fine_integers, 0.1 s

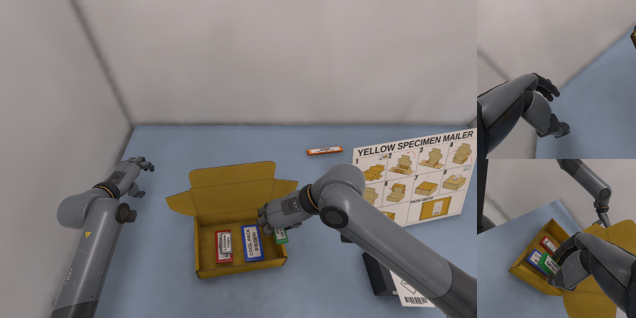R 369 -103 930, 16 -3 -99, -11 99 -5, 27, tips 17 25 124, 25 68 125, 6 69 124, -14 66 120. L 527 289 914, 42 -8 -90, -89 15 -43, 60, tips 17 -8 124, 27 -85 125, 6 -85 125, -16 -85 121. Base. Head 0 50. Camera 127 0 1493, 64 0 -77, 0 -100 0
36911,-10342,92992,-1729,29775,-582,2698,1675,2487,12372,2542,6786,12451,560,6886,12435,-1425,6551,12007,52654,28886,91369,-18202,21550,-4859,6032,1679,-811,12355,2701,-8472,12464,560,-8515,12455,-1600,-8508,12121,0,0,0,11,8725

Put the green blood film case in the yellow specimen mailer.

36975,-5912,90147,-2038,28889,226,1242,1892,3988,12044,2447,5893,12280,560,6405,12304,-1440,6533,12002,52698,28906,91333,-18205,21554,-4867,6039,1668,-787,12358,2717,-8487,12465,560,-8530,12458,-1597,-8464,12118,-5,-1,-2,5,8725
